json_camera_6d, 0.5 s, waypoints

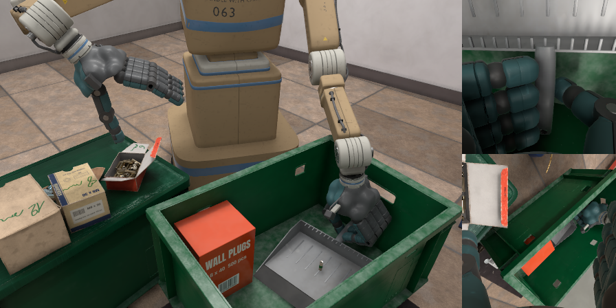R -205 -100 839, 59 60 54, 79 -55 -25, 156, tips 0 -96 181, 43 93 184, 14 93 184, -14 93 184, -43 93 184. L 332 217 982, 17 83 53, -71 -27 65, 14, tips 0 29 179, 43 -11 146, 14 -11 146, -14 -11 146, -43 -11 146. Camera 931, 0 -83 -55
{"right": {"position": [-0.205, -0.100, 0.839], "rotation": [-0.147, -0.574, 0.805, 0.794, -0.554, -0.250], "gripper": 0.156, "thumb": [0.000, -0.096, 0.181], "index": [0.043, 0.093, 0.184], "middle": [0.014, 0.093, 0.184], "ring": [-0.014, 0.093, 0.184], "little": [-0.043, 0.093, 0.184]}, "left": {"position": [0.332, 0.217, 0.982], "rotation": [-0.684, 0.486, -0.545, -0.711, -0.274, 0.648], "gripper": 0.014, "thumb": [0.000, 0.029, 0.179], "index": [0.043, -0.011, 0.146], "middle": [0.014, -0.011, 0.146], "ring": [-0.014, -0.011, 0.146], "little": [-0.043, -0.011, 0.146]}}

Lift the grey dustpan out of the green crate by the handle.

{"right": {"position": [-0.205, -0.100, 0.839], "rotation": [-0.147, -0.574, 0.806, 0.794, -0.554, -0.250], "gripper": 0.156, "thumb": [0.000, -0.096, 0.181], "index": [0.043, 0.093, 0.184], "middle": [0.014, 0.093, 0.184], "ring": [-0.014, 0.093, 0.184], "little": [-0.043, 0.093, 0.184]}, "left": {"position": [0.321, 0.134, 0.925], "rotation": [-0.748, 0.417, -0.516, -0.652, -0.316, 0.690], "gripper": 0.000, "thumb": [0.000, 0.011, 0.172], "index": [0.043, -0.009, 0.145], "middle": [0.014, -0.009, 0.145], "ring": [-0.014, -0.009, 0.145], "little": [-0.043, -0.010, 0.145]}}
